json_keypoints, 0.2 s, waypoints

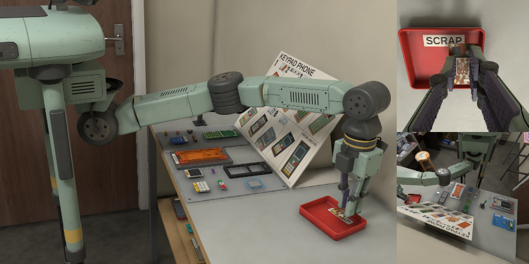R 657 -511 913, 5 -2 -100, 8 -100 2, 16. Base. Camera 26 -1025 1420, 40 81 -42, 90 -43 3
{"arm": {"points": [651.3, -508.9, 1033.0, 655.6, -492.8, 912.8, 658.5, -529.0, 913.5]}, "base": [0.0, 0.0, 0.000]}

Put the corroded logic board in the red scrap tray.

{"arm": {"points": [640.6, -502.3, 1016.4, 645.0, -488.1, 896.3, 647.6, -520.3, 896.9]}, "base": [-0.1, 0.2, 0.000]}
